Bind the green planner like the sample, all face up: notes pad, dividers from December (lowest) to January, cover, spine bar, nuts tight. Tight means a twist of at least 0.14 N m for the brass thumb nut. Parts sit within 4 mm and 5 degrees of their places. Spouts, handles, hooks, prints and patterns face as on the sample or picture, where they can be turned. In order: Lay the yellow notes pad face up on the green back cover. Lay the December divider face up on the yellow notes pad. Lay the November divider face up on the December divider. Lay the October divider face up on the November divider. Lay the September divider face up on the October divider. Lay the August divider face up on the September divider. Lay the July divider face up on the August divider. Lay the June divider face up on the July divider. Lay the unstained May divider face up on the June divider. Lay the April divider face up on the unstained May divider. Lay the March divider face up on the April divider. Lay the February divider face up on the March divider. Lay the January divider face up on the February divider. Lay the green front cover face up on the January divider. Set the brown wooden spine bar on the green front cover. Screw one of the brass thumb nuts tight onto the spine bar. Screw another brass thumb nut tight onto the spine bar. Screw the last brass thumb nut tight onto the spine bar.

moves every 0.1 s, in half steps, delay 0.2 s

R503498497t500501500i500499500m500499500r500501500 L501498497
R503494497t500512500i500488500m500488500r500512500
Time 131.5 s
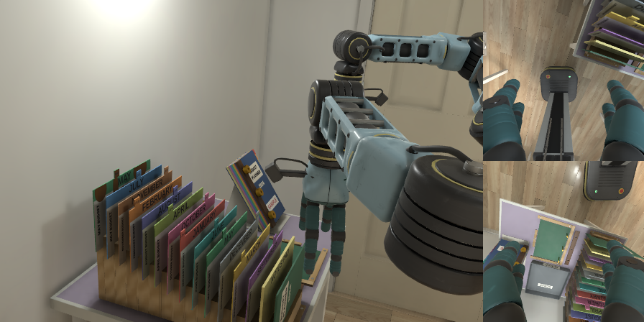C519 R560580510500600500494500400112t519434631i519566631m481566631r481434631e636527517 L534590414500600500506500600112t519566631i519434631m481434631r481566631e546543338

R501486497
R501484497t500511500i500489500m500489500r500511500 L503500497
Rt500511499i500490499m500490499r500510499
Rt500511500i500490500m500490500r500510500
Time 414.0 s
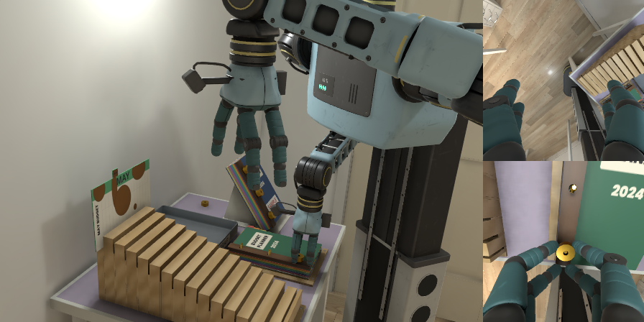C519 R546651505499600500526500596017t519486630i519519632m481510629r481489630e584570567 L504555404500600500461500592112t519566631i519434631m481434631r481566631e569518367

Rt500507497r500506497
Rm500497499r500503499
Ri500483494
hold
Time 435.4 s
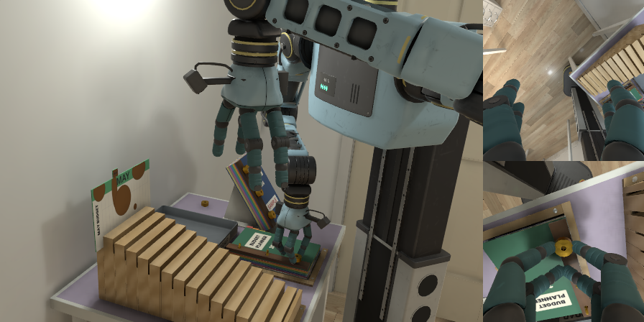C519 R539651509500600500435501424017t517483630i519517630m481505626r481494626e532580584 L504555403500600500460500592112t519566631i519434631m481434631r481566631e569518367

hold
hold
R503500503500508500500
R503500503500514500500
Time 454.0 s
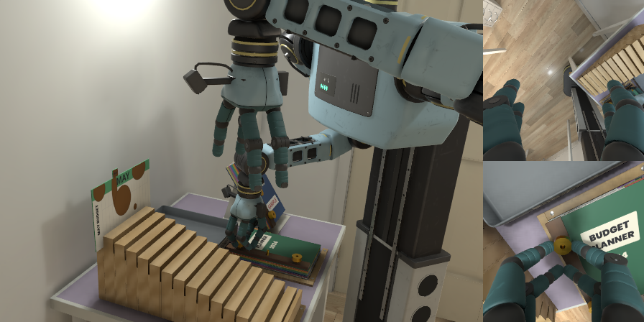C519 R511649517500600500570500571021t518481631i519518631m481508628r481492628e579580549 L504555403500600500460500592112t519566631i519434631m481434631r481566631e569518367

R505502520498376501500t500496500i500505500m500513503r500487503e444500613
R504502524500362500500m500511503r500489503e428496622
R500502525500356500500m500507502r500493502e417490616
R495500523500356500500m500504501r500496501e408484606
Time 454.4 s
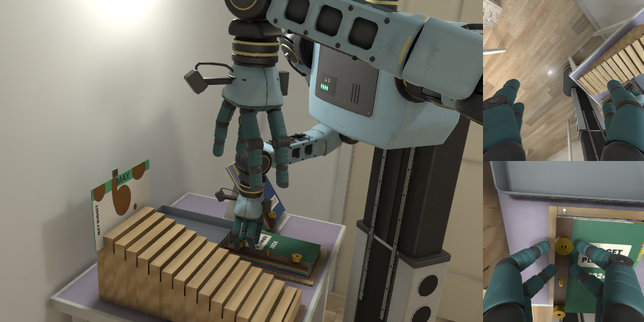C519 R512650519500600500520500598034t518475631i519524631m481519630r481481630e574581561 L504555403500600500461500592112t519566631i519434631m481434631r481566631e569518367

R493500522499356498500e400478596
R488500519499356498500e392474584
R484500516499356498500m500501500r500499500e389470570
R483500512499356498500
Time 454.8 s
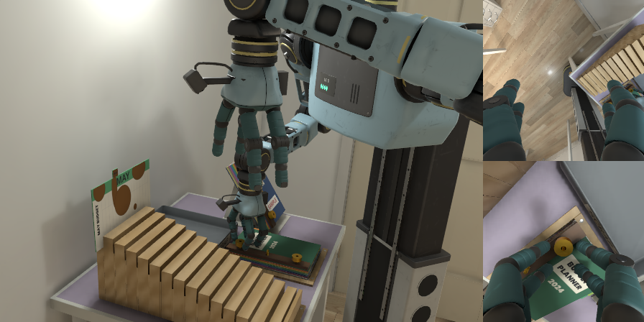C519 R511650523499600501439499579034t518475631i519525631m481523631r481477631e559579580 L504555403500600500461500592112t519566631i519434631m481434631r481566631e569518367

R481500507499356498500
R480500503500356500500
R478498499500356500500
R481498494500356500500
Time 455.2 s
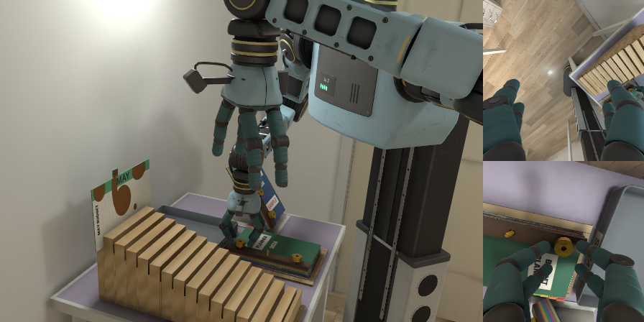C519 R508650524500600500400500505034t518475631i519525631m481524631r481476631e541574590 L504555403500600500461500592112t519566631i519434631m481434631r481566631e569518367

R482498491499356498500
R487500486499356498500
R490500482500356500500
R495500480500356500500
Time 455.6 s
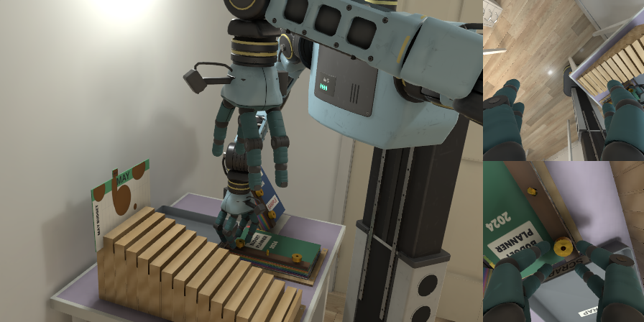C519 R504650523500600500431500427034t518475631i519525631m481524631r481476631e526570593 L504555403500600500461500592112t519566631i519434631m481434631r481566631e569518367

R499498479500356500500
R504498480502356499500
R508498480500356500500
R511500483500356500500
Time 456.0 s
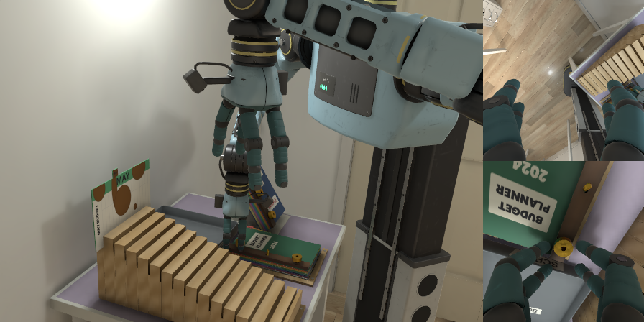C519 R503650520500600500510500401034t518475631i519525631m481524631r481476631e517568591 L504555403500600500461500592112t519566631i519434631m481434631r481566631e569518367

R516500484500356500500
R519500487500356500500
R520498491500356500500
R523498498500356500500
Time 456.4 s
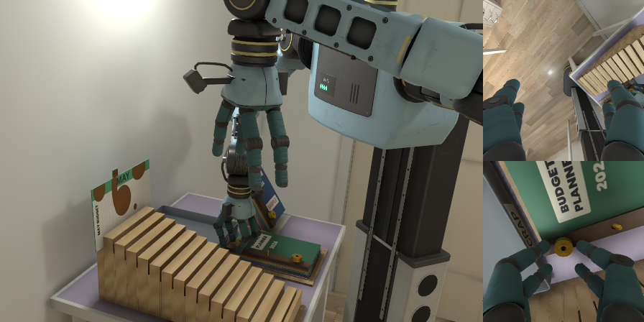C519 R505650517500600500582500443034t518475631i519525631m481524631r481476631e511568588 L504555403500600500461500592112t519566631i519434631m481434631r481566631e569518367

R524498502500356500500
R523500507502356499500
R520500510500356500500
R517500513500356500500
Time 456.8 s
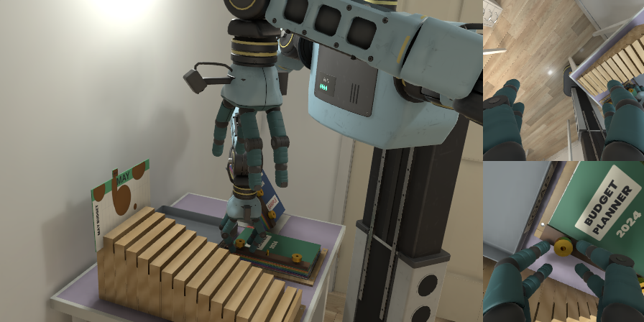C519 R509650516500600500597500525034t518475631i519525631m481524631r481476631e506566587 L504555403500600500461500592112t519566631i519434631m481434631r481566631e569518367

R514500516500358500500
R512500517500374500500
R508498516500398500500
R504498511500436500500
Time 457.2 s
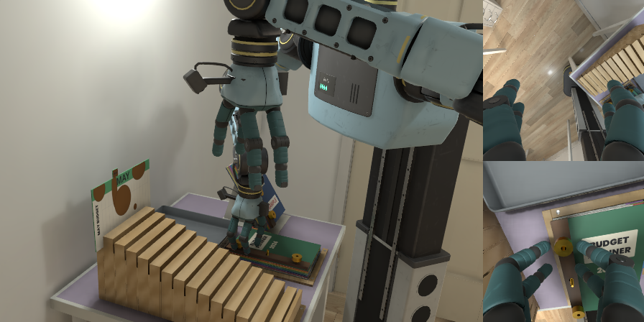C519 R511650518500600500545500590034t518475631i519525631m481524631r481476631e503563587 L504555403500600500461500592112t519566631i519434631m481434631r481566631e569518367

hold
hold
R503500501500498500500
hold
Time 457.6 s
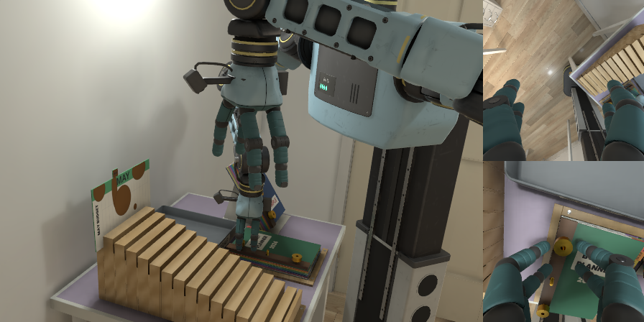C519 R512650520500600500509500600034t518475631i519525631m481524631r481476631e501560587 L504555403500600500461500592112t519566631i519434631m481434631r481566631e569518367

hold
Rt500505500i500495500m500495500r500505500
R500500500500502500500i500490500
Rt500505500i500496500
R502500499500508500500t500505500i500495500m500495500r500505500
R501498496500530500500t500505500i500501500m500495500r500505500
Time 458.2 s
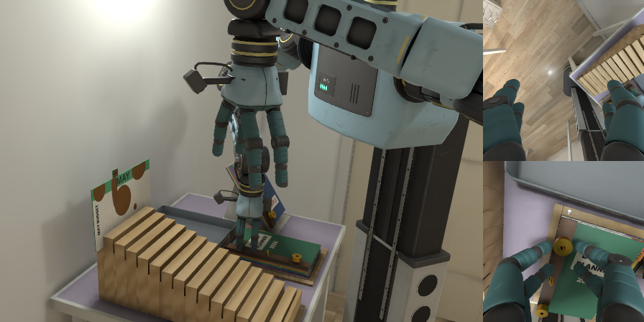C519 R512650520500600500509500600027t518478631i519521631m481521631r481479631e501560587 L504555403500600500461500592112t519566631i519434631m481434631r481566631e569518367

R499500492500558500500t500502499i500497499m500498499r500502499
R496500489500592500500t500504498i500492497m500495498r500505498
R493500486500620500500t501507497i500486495m500491496r500509496
R490500484500636500500t501508497i500486495m500490496r500510496
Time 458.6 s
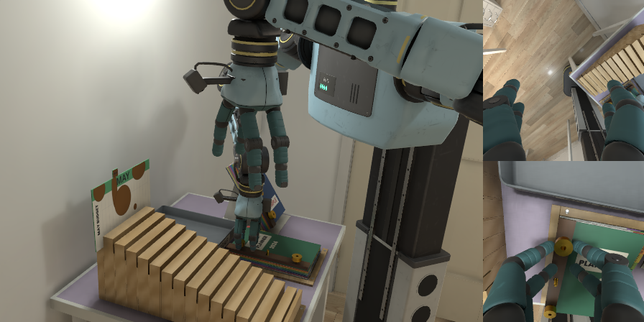C519 R512650519500600500524500597022t518481632i519519631m481516631r481484631e501561587 L504555403500600500461500592112t519566631i519434631m481434631r481566631e569518367

R485498486500642500500t500508497m500492497
R483498489500644500500i500487496
R481498494501644502500t500508498m500498500r500502500
R480500498501646502500
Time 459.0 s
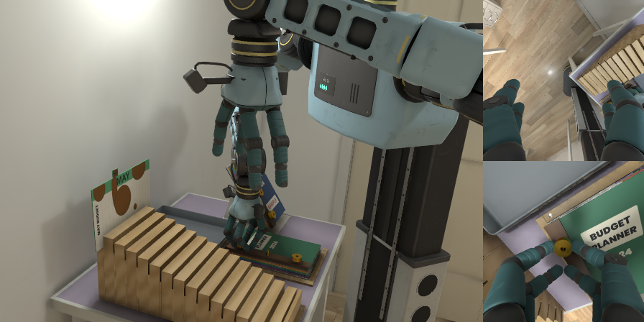C519 R510650517500600500584500555019t519483630i519517630m481508627r481492627e504564586 L504555403500600500461500592112t519566631i519434631m481434631r481566631e569518367

R480500503501644502500
R482500508500644500500
R483498512498644501500
R487500517498644501500
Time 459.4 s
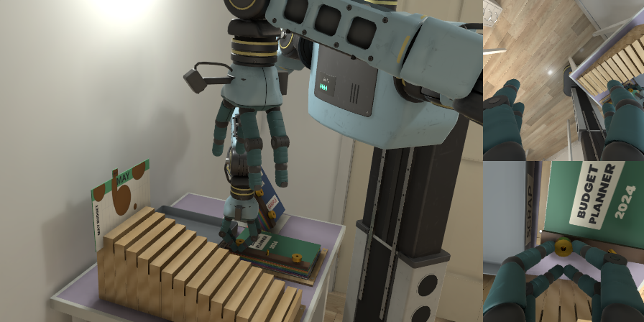C519 R506650516500600500596500472019t519483631i519517631m481507627r481493627e508567587 L504555403500600500461500592112t519566631i519434631m481434631r481566631e569518367

R489500518500644500500
R495500521500644500500
R497500522500646500500
R503498522501646502500
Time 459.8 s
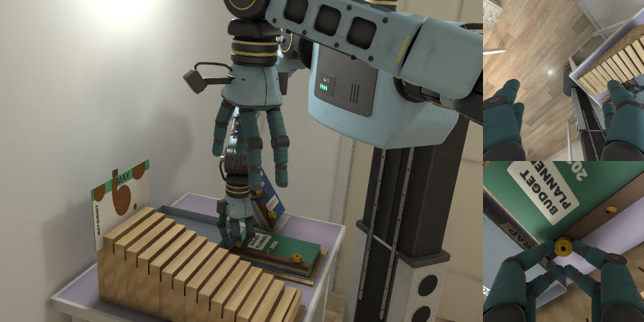C519 R504650518500600500541500409019t519483631i519517631m481507627r481493627e513568589 L504555403500600500461500592112t519566631i519434631m481434631r481566631e569518367

R508500523501644502500e553510511
R511500519500644500500
R517500517500644500500
R520500514500644500500
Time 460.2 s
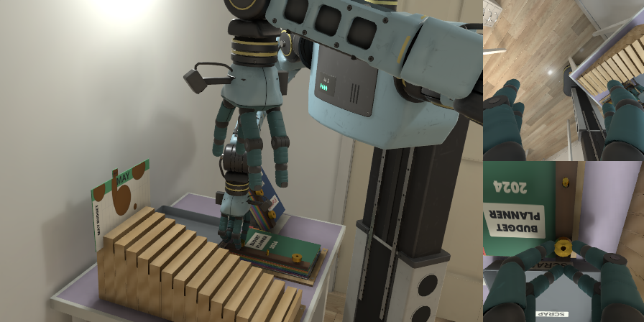C519 R504650522500600500457500409018t519483631i519517631m481507627r481493627e520569592 L504555403500600500460500592112t519566631i519434631m481434631r481566631e569518367

R520500510500644500500
R523500505500644500500
R523500500501644502500
R522500497501644502500
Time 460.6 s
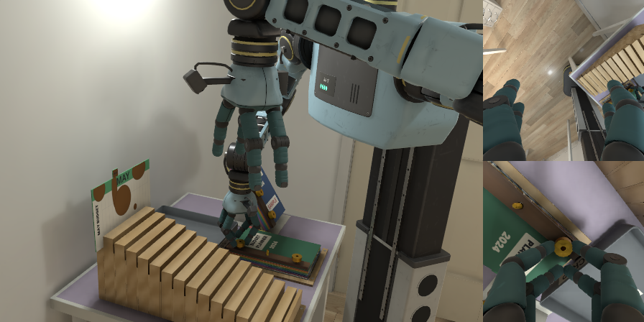C519 R506650524500600500404500473018t519483631i519517631m481507627r481493627e532571592 L504555403500600500460500592112t519566631i519434631m481434631r481566631e569518367

R521500493500644500500
R519500487500644500500
R516500484500644500500e604528421
R512500481500644500500e597524409
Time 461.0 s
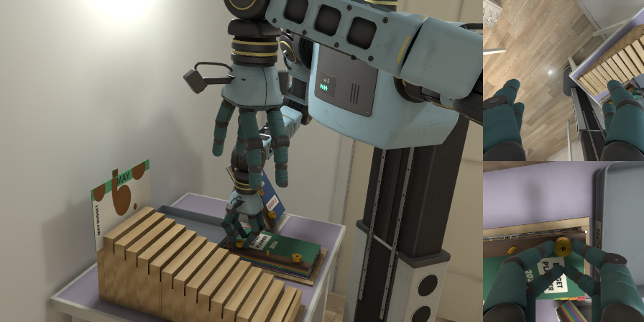C519 R510650524500600499417500556018t519483631i519517631m481507627r481493627e549576587 L504555403500600500461500592112t519566631i519434631m481434631r481566631e569518367

R508500480500644500500e592518398
R504500480500644500500e583514386
R499500479500642500500i501487495e571508382
R496500482500626500500e560502380
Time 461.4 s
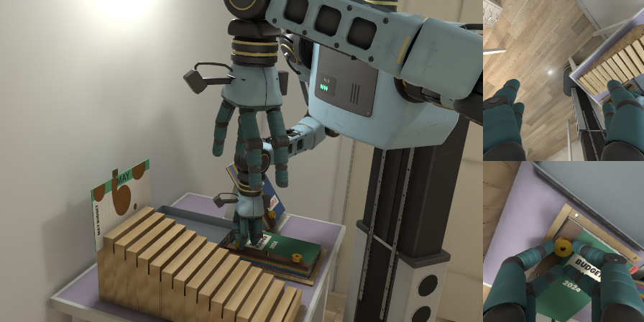C519 R512650521500600499488501599018t519483631i519517631m481507627r481493627e566580573 L504555403500600500461500592112t519566631i519434631m481434631r481566631e569518367

R495500487500602500500e545496393
R495500491503564501500
hold
hold
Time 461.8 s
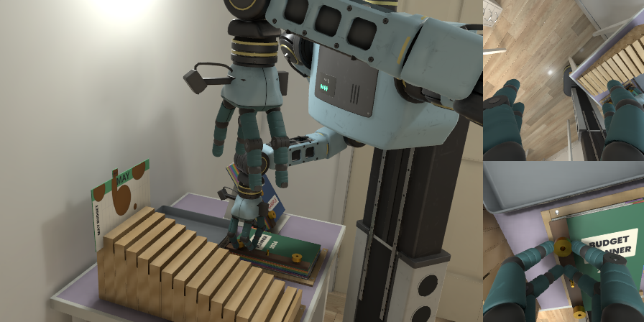C519 R511650518500600499561500579018t519482631i519517631m481507627r481493627e578581553 L504555403500600500461500592112t519566631i519434631m481434631r481566631e569518367

R502498499498500501500i501487495
Ri501487495
Ri501487495
Ri501487495
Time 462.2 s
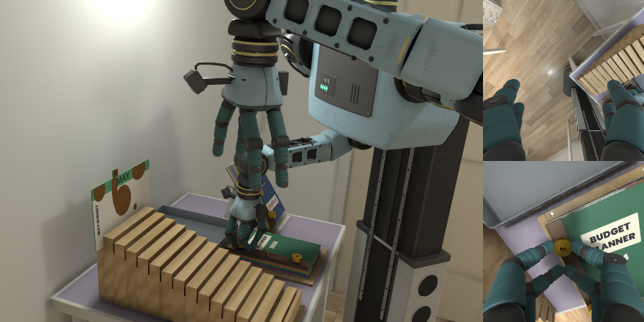C519 R511650517500600501571500571018t519482631i519517631m481507627r481493627e579581548 L504555403500600500461500592112t519566631i519434631m481434631r481566631e569518367

Rt500506498i501490497
Rt500502499i500497499m500499500r500501500
R501500502500496500500t500499500i500501500m500501500r500499500
R503500503500472500500t500497500i500503500m500503500r500497500
R505500509500440500500t500495500i500505500m500506500r500494500
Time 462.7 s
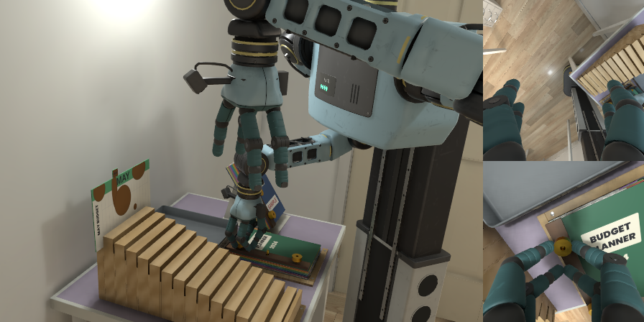C519 R511650517500600500571500571020t519482631i519517631m481507628r481493628e579581548 L504555403500600500461500592112t519566631i519434631m481434631r481566631e569518367

R507500514500404500500t500493500i500507500m500512502r500488502e465502588
R507500521500378500500t500496500m500513503r500488503e448500611
R504500524500364500500t500499500i500503500m500511503r500490503e432494621
R500500525500358500500r500493502e420490617
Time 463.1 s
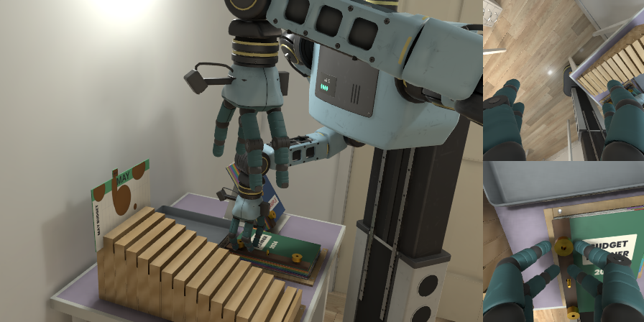C519 R512650518500600500539500592032t519475631i519523631m481515629r481485629e577581555 L504555403500600500460500592112t519566631i519434631m481434631r481566631e569518367

R497500522500356500500m500504501e408484608
R493500522499356498500e401478598
R489500518499356498500e394474585
R484500516499356498500r500499500
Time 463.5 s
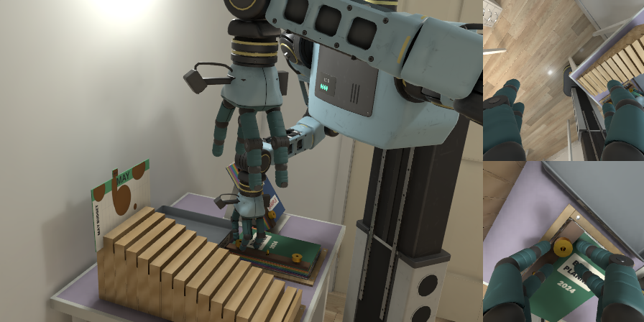C519 R511650522499600501457499590033t519475631i519525631m481523631r481477631e564580575 L504555403500600500461500592112t519566631i519434631m481434631r481566631e569518367

R483500512499356498500
R480498509500356500500
R480498503500356500500
R478500499500356500500
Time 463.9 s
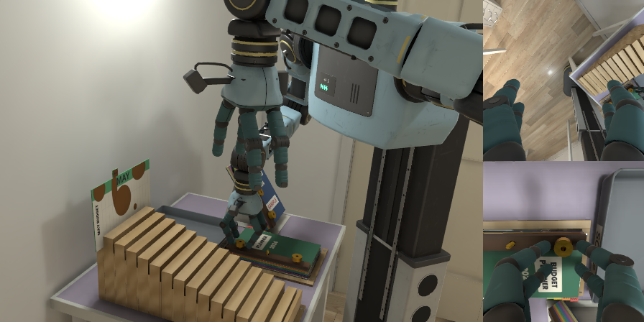C519 R509650524500600500403500526033t519476631i519525631m481524631r481476631e546576588 L504555403500600500461500592112t519566631i519434631m481434631r481566631e569518367

R481500494499356498500
R482500491499356498500
R487498486500356500500
R490498482500356500500
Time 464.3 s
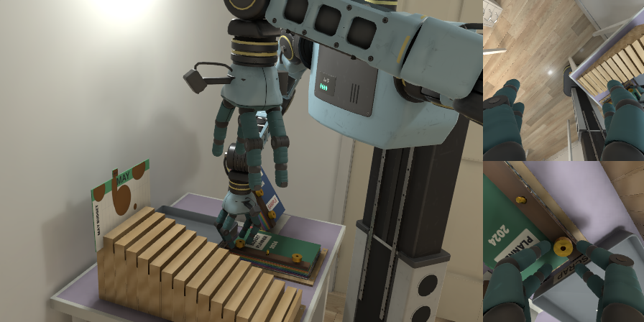C519 R505650524500600500417500444033t519476631i519525631m481524631r481476631e530571592 L504555403500600500461500592112t519566631i519434631m481434631r481566631e569518367

R495498480500356500500
R499500479502356499500
R504500480500356500500
R507500478500356500500
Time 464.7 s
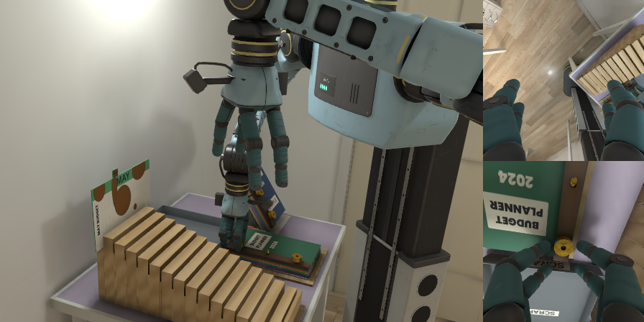C519 R503650521500600500489500401033t519476631i519525631m481524631r481476631e519569591 L504555403500600500461500592112t519566631i519434631m481434631r481566631e569518367

R511498483500356500500
R516498484500356500500
R519498489500356500500
R521500493500356500500
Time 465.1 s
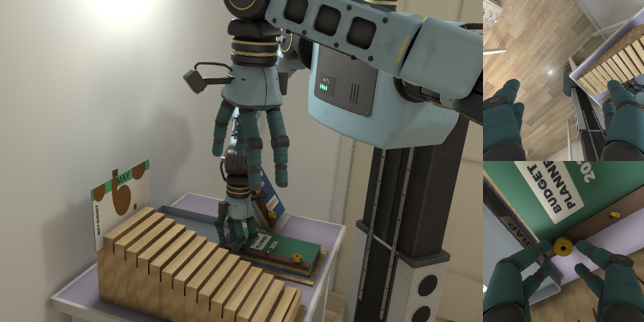C519 R504650517500600500568500427033t519476631i519525631m481524631r481476631e512568589 L504555403500600500461500592112t519566631i519434631m481434631r481566631e569518367

R523500498502356499500
R523500500502356499500
R523498505500356500500
R520498510500356500500
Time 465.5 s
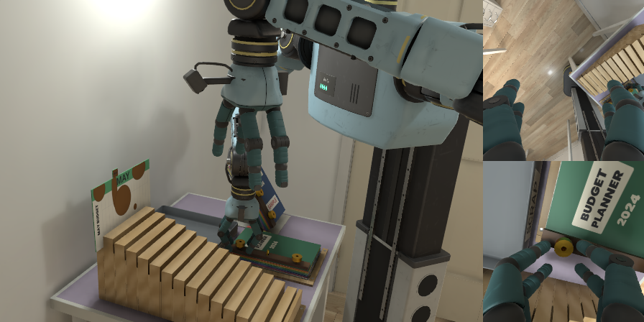C519 R508650516500600500600500504033t519476631i519525631m481524631r481476631e507567587 L504555403500600500461500592112t519566631i519434631m481434631r481566631e569518367

R518500515500356500500
R515500518500358500500
R512500517500374500500
R507498514500398500500
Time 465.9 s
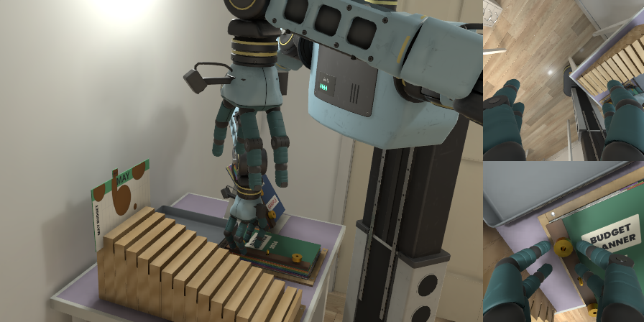C519 R511650518499600500562500579033t519476631i519525631m481524631r481476631e503564586 L504555403500600500461500592112t519566631i519434631m481434631r481566631e569518367

R504500511500436500500
hold
R503500501
hold
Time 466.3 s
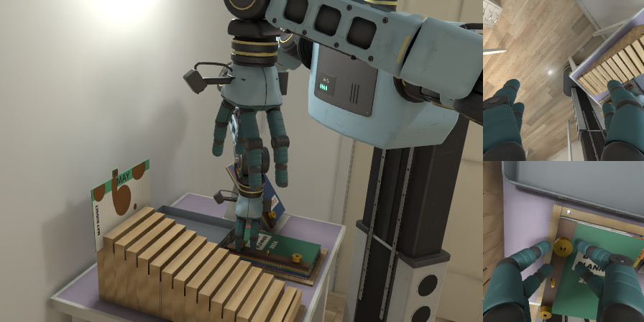C519 R512650520500600500510500599033t519476631i519525631m481524631r481476631e501561587 L504555403500600500460500592112t519566631i519434631m481434631r481566631e569518367

hold
hold
Rt500505500i500495500m500495500r500505500
hold
R503500501500502500500t500505500i500495500m500495500r500505500
